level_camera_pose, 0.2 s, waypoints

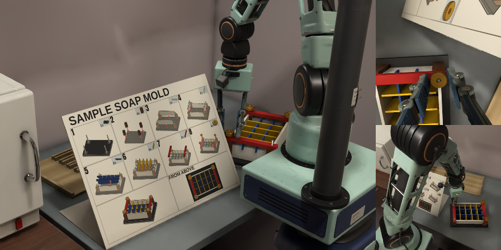R 135 695 1432, 0 100 0, -98 0 17, 33. Base. Camera 796, 1 43 90, 100 -3 0
R534674608500600500402500517033 B500500500

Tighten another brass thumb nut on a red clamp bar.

R534674608500600500401500516015
